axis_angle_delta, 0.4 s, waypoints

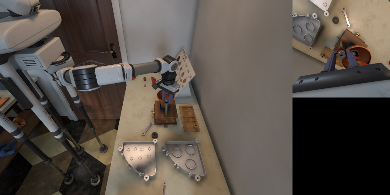R 802 -69 229, -1 0 -100, -73 68 0, 33. Base. Camera 720 -667 786, -4 74 -67, 100 1 -5

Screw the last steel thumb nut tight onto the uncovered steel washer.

position: 0.0 0.1 0.1; rotation: 0.00 0.00 1.00 18.7
base: 0.0 0.0 0.0
